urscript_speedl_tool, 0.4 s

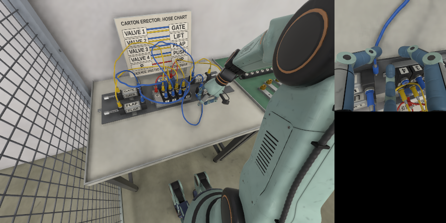R 189 494 444, -33 94 5, -93 -34 13, 33, tips 0 -25 147, 21 12 147, -22 13 147. Base. Head -17 53. Camera 553, 0 80 60, 100 0 0

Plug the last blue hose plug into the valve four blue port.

speedl(in_tool([0.002, -0.058, 0.038, 0.00, 0.01, -0.03]), a=5)
rq_move(195)
set_thumb([0.000, 0.000, 0.000])
set_index([0.000, 0.000, 0.000])
set_middle([0.000, 0.000, 0.000])
set_base([0.000, 0.000, 0.000])
set_head([0.00, 0.00])
